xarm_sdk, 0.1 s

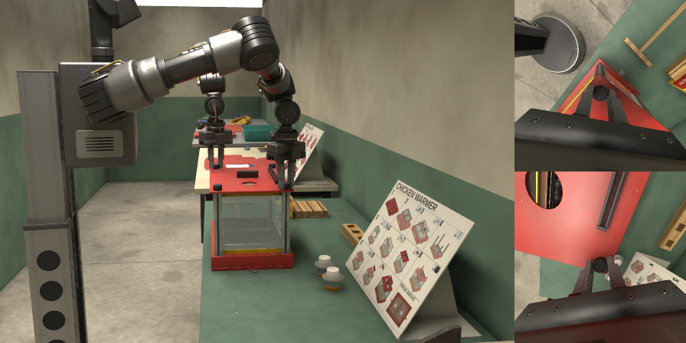R 555 -150 257, 0 0 -100, 92 40 0, 25. L 397 192 257, 0 0 -100, 94 34 0, 25. Base. Camera 172 -1459 566, 22 96 -20, 98 -22 0
right.set_servo_cartesian([555.3, -150.3, 256.6, -180.0, 0.0, 113.5])
right.set_gripper_position(193)
left.set_servo_cartesian([397.5, 192.1, 257.0, 179.9, 0.0, 109.8])
left.set_gripper_position(193)
base.move(0.0, 0.0, 0.0)

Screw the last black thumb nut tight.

right.set_servo_cartesian([554.6, -150.7, 257.5, -180.0, 0.0, 86.0])
right.set_gripper_position(0)
left.set_servo_cartesian([396.7, 191.8, 256.8, 180.0, 0.0, 82.3])
left.set_gripper_position(0)
